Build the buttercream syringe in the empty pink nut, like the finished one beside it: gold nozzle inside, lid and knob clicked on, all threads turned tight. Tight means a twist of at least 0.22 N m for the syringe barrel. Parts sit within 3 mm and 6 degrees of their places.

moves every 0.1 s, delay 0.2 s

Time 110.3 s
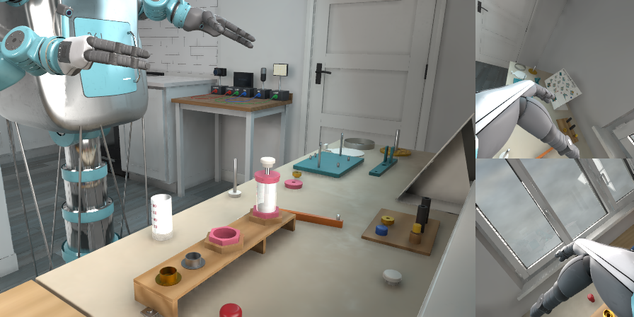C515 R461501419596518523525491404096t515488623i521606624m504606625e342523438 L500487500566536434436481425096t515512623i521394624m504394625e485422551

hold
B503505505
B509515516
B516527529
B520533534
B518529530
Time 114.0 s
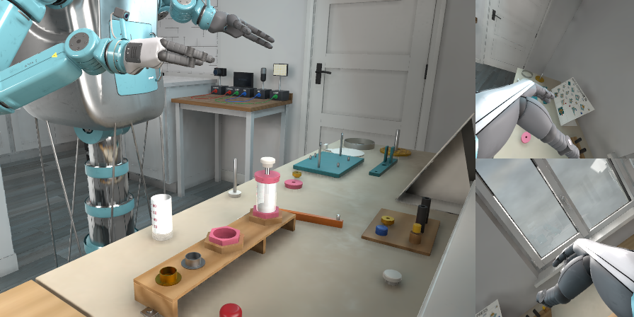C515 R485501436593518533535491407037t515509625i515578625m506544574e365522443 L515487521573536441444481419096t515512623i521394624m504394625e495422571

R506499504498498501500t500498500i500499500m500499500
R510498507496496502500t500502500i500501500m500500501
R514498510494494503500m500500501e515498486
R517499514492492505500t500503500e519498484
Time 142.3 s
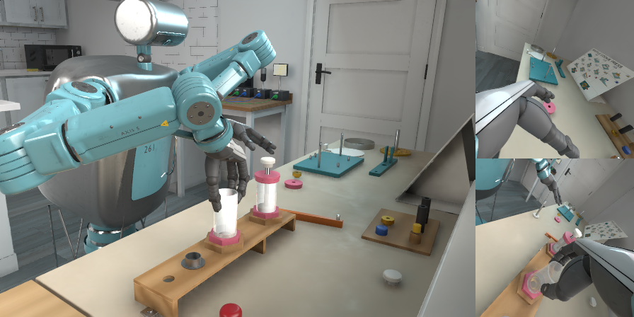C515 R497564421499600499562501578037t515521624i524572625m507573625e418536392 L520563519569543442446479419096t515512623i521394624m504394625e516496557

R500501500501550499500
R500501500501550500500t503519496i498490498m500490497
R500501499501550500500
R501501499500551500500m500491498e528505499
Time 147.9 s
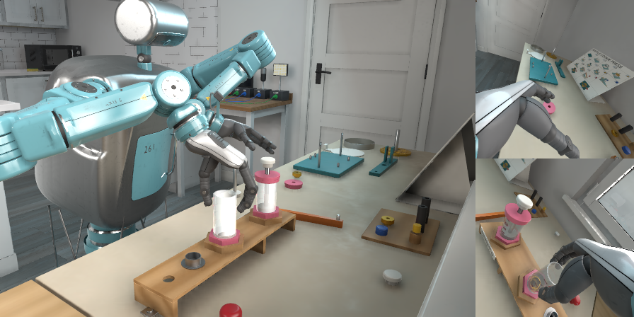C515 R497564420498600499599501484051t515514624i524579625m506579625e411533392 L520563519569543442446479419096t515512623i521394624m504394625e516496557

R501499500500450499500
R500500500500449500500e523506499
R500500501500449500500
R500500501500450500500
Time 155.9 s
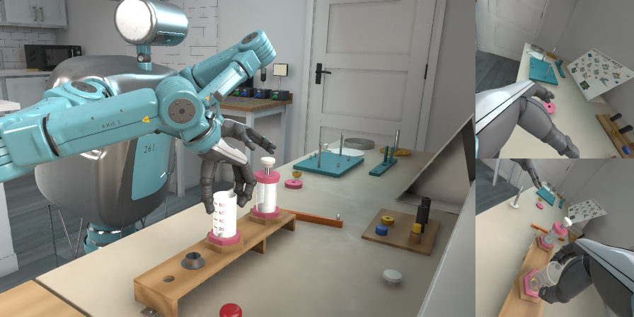C515 R497565420499600500573501568050t515514624i524579625m507579625e412533392 L520563519569543442446479419096t515512623i521394624m504394625e516496557

R500500500499450500500t500502500i500498500m500499500
R500500500499456500500t500506500i500495500m500495500e541502509
R500500500499465500500
R499500500499479500500t500505500i500495500m500495500
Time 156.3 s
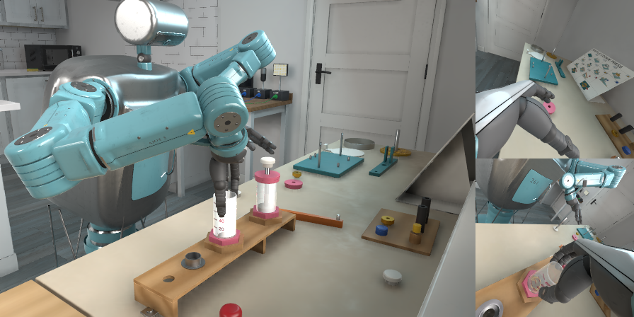C515 R497565421500600500509500600049t515515624i524578625m507579625e430538394 L520563519569543442446479419096t515512623i521394624m504394625e516496557

Rt500504500i500496500m500496500
R500500500499508501500t500506499i499498500m500498500
R500500500500522501500t501514497i499495499m500495498
R500500500500536500500t502521495i499491498m500492497
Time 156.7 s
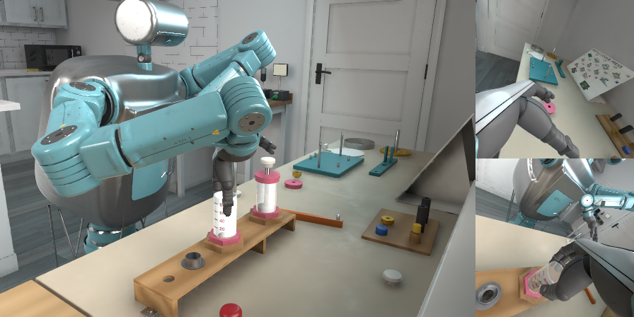C515 R497565421500600500484500599039t515519625i524573625m507573625e438538397 L520563519569543442446479419096t515512623i521394624m504394625e516496557

R500501500500545500500
R500500500500549500500t502520495i499489498m499490497
R501500499500550499500
R501500499500550499500i498489498
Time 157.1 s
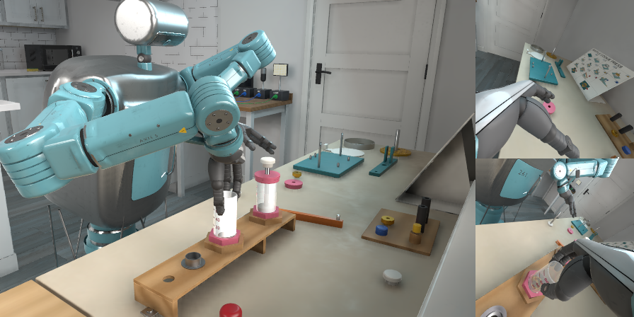C515 R497565421499600499539501592037t515521624i524573625m507573625e426537394 L520563519569543442446479419096t515512623i521394624m504394625e516496557

R500500500501550500500
R500501500501550500500
R500501500501550500500
R500501500500550500500e499496499
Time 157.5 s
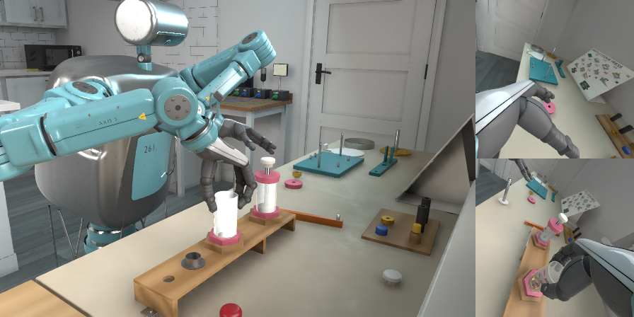C515 R497565421499600499590501543036t515521624i524573625m506573625e410533392 L520563519569543442446479419096t515512623i521394624m504394625e516496557

R501501499500550500500
R501500499500550499500
R501500499500550499500t502517496i499491498m500492498
R501500499500544500500t501507499i500496499m500497499
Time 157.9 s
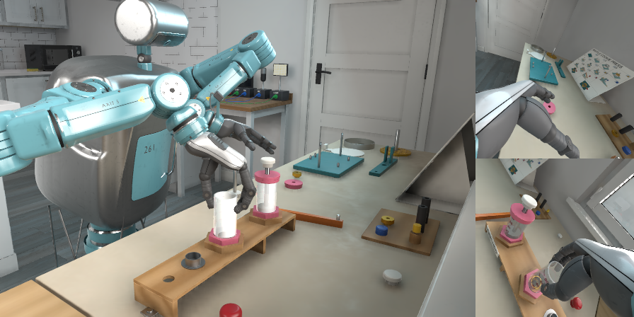C515 R497565421499600500596501472036t515521624i524572625m506573624e410532392 L520563519569543442446479419096t515512623i521394624m504394625e516496557

R501500499500536500500t500499500i500501500m500501500
R500500499500522500500
R500500500500509500500t500499500i500502500m500502500
Rt501499500i500503500m500502500
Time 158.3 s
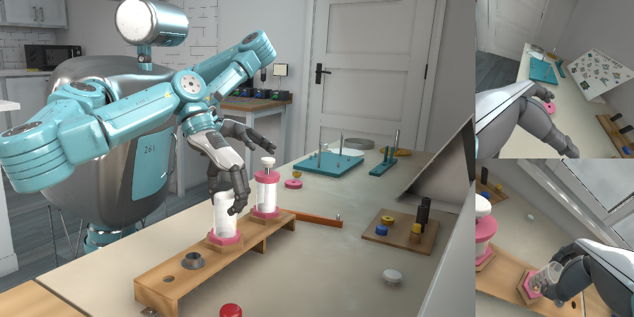C515 R497565420500600500564500423039t515519624i524573625m506573625e425536393 L520563519569543442446479419096t515512623i521394624m504394625e516496557

R500501500t501496500i500505500m500505500
Rt501495500m500504500
R500501500500498501500t500495500
R500500500500488501500t500498500
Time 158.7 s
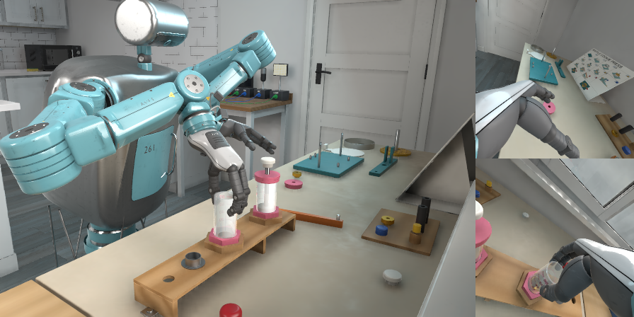C515 R497565420500600500561500421046t515517624i524577625m506577625e428536394 L520563519569543442446479419096t515512623i521394624m504394625e516496557

R500500500500475500500
R500500500500463500500t500501500
R500500500500454500500
R500500500501451500500
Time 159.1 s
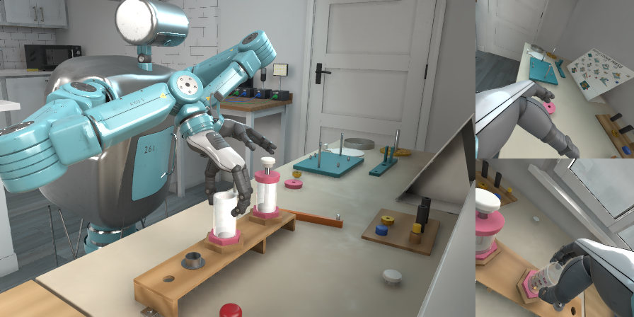C515 R497565420499600500579501439050t515514624i524579625m506579625e423536393 L520563519569543442446479419096t515512623i521394624m504394625e516496557

R500499500501450499500
R501499500501450499500
R501500500500450499500e500498500
R500500500500450499500
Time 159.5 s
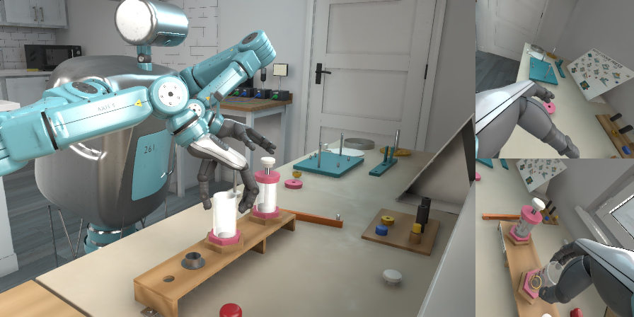C515 R497565421499600500600501506050t515514624i524579625m506579625e408532392 L520563519569543442446479419096t515512623i521394624m504394625e516496557

R500499500500450500500
R500500501500449500500
R500500501500449500500
R499500501500450500500
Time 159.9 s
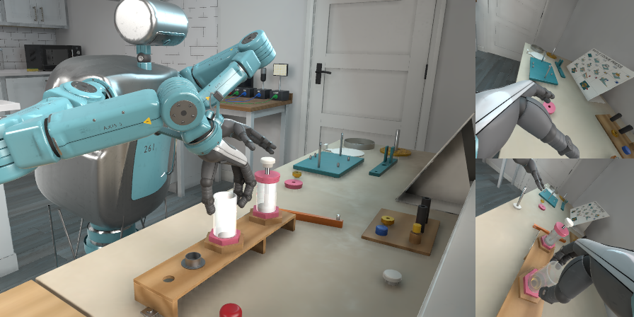C515 R497565420499600500570501571050t515514624i524579625m506579625e412533392 L520563519569543442446479419096t515512623i521394624m504394625e516496557

R500500501500451500500t500503500i500497500m501498500e545505508
R500500500499458500500t500505500i500495500m501496500
R500500500499467500500t500505500
R499500500499481500500t500504500i500495500m500496501
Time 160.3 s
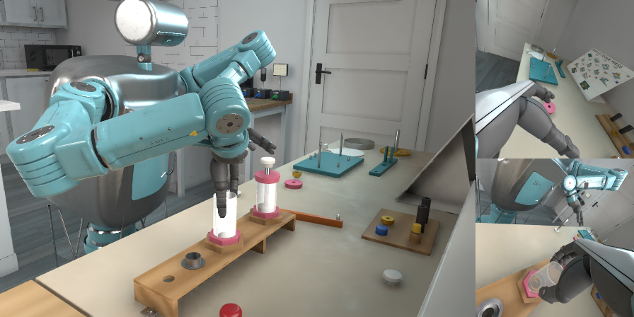C515 R497565421500600500499500600046t515516624i524577625m507577625e434538395 L520563519569543442446479419096t515512623i521394624m504394625e516496557

R500501500499496500500t499500500m500496501
R500501500499512500500t500507499m500498499
R500500500499525500500t501515497i499494499m499495498
R500500499500537500500t502522495i498492498m499493497
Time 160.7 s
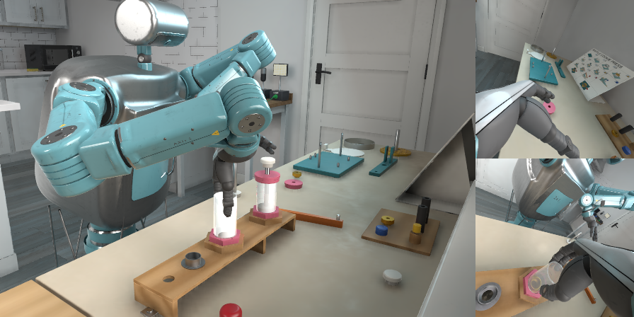C515 R497565421500600500486500599041t515518624i524573625m507573626e438538397 L520563519569543442446479419096t515512623i521394624m504394625e516496557

R500500499501546500500t502519496i498491498m499492498
R500500500500550500500t503520496i498489498m500490498e455491493
R501500500500550500500i499488498
R501500500501550500500
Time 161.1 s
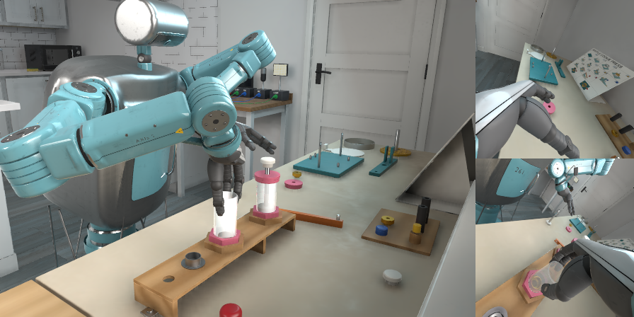C515 R497565420499600499542501591037t514521624i524573625m506574625e425537393 L520563519569543442446479419096t515512623i521394624m504394625e516496557

R500501499501550500500
R500501500500550499500t502519496i498490498
R500501500500550499500t502517496i498491498m500493497
R500501499501550500500t502516497i498492498m500493498
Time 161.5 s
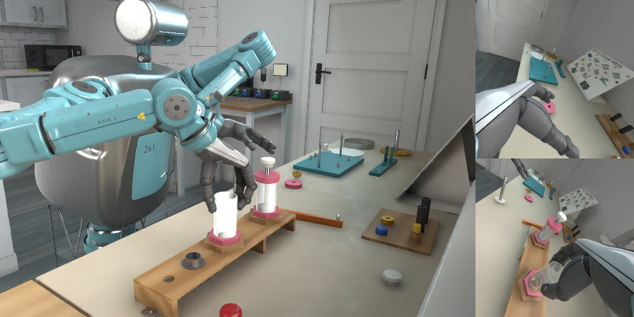C515 R497565420499600499592501539037t515521624i524572625m506573625e410533392 L520563519569543442446479419096t515512623i521394624m504394625e516496557

R501501499501550500500t502515497m500494498e518502499
R501501499500550500500
R501500499500549499500t502513498i499494499m500495499
R501500499500543499500t501504500i500498500m500498500
